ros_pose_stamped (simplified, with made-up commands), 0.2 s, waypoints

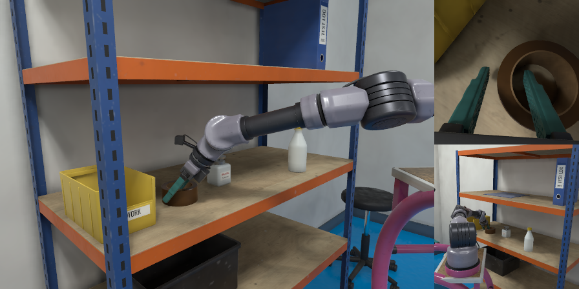R 299 840 31, 21 61 -77, 94 -33 0, 46. Camera -557 696 339, 98 1 -18, 1 -100 -1
pose: {position: {x: 0.2994, y: 0.8401, z: 0.0310}, orientation: {x: -0.765, y: -0.545, z: -0.279, w: 0.198}}
gripper: {position: 0.0460}

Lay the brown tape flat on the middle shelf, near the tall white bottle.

pose: {position: {x: 0.2994, y: 0.8400, z: 0.0311}, orientation: {x: -0.765, y: -0.545, z: -0.280, w: 0.199}}
gripper: {position: 0.0380}
